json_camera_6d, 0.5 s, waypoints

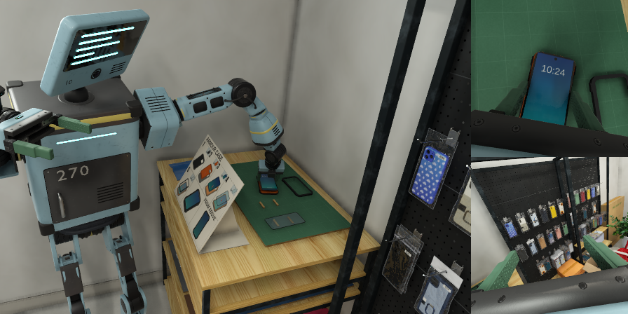R -336 -34 727, 96 23 -16, -25 45 -85, 110. L 149 99 1689, -9 56 82, 100 3 8, 72. Base. Camera 884, 6 -89 -45
{"right": {"position": [-0.336, -0.034, 0.727], "rotation": [0.121, -0.861, -0.493, -0.251, 0.454, -0.855], "gripper": 0.110}, "left": {"position": [0.149, 0.099, 1.689], "rotation": [-0.019, -0.826, 0.564, 0.996, 0.035, 0.083], "gripper": 0.072}, "base": [0.000, 0.000, 0.000]}

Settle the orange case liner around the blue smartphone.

{"right": {"position": [-0.336, -0.036, 0.727], "rotation": [0.120, -0.862, -0.492, -0.250, 0.453, -0.855], "gripper": 0.110}, "left": {"position": [0.148, 0.104, 1.692], "rotation": [-0.015, -0.861, 0.508, 0.996, 0.031, 0.082], "gripper": 0.060}, "base": [0.000, 0.000, 0.000]}
